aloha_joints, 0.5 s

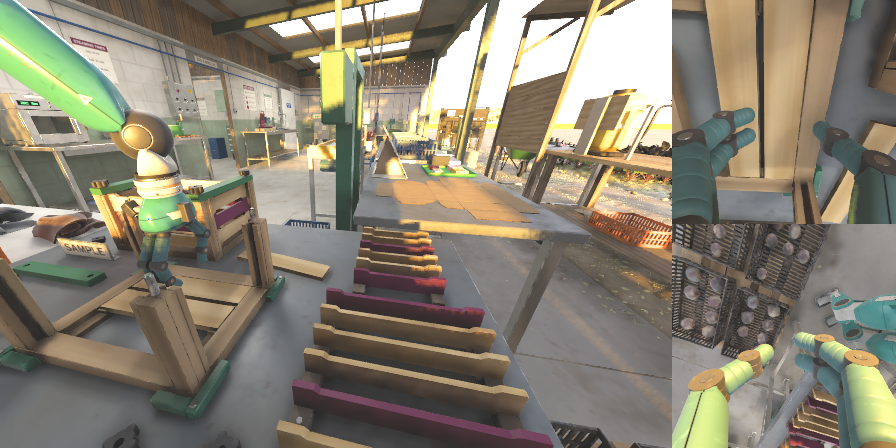R joints 79 104 -64 138 -77 80 81, 301 -322 250, 0 1 -100, -89 46 0, 20, tips 0 -19 145, 12 18 146, -12 18 147. L joints 85 117 -124 120 -95 40 52, 215 520 64, 0 0 -100, 82 57 0, 57, tips 0 38 145, 12 -36 146, -12 -36 146. Torso joints 471. Base. Head 46 24. Camera 172 66 316, 63 65 -41, 72 -70 0
[1.492, 2.038, -2.161, 2.091, -1.656, 0.702, 0.907, 0.45, 0.000, 0.038, 0.145, 0.012, -0.036, 0.146, -0.012, -0.036, 0.146, 1.382, 1.822, -1.115, 2.407, -1.344, 1.391, 1.408, 0.16, 0.000, -0.019, 0.145, 0.012, 0.018, 0.146, -0.012, 0.018, 0.147, 0.471, 0.000, 0.000, 0.000, 0.801, 0.425]

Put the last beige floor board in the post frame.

[1.559, 2.040, -1.974, 1.972, -1.449, 0.936, 0.702, 0.50, 0.000, 0.040, 0.145, 0.012, -0.040, 0.146, -0.012, -0.040, 0.146, 1.382, 1.822, -1.115, 2.407, -1.344, 1.391, 1.408, 0.16, 0.000, -0.019, 0.146, 0.012, 0.018, 0.146, -0.012, 0.018, 0.146, 0.471, 0.000, 0.000, 0.000, 0.801, 0.425]
